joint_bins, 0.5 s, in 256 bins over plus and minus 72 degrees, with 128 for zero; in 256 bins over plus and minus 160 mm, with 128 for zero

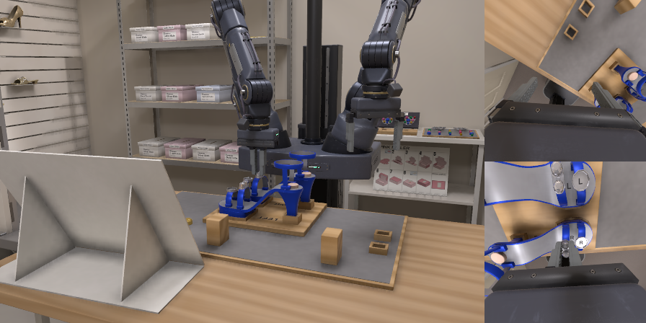R joints -28 39 -2 112 -26 41 47, 391 -47 903, 0 0 -100, 0 -100 0, 13. L joints -14 15 -20 110 -18 55 35, 401 270 994, 0 0 -100, 50 -87 0, 110. Torso joints 529. Base. Camera 1524 409 1199, -89 -40 -22, -40 91 -2

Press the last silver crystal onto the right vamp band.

128 128 128 128 128 128 128 64 128 128 128 128 128 128 128 254 128 128 128 128
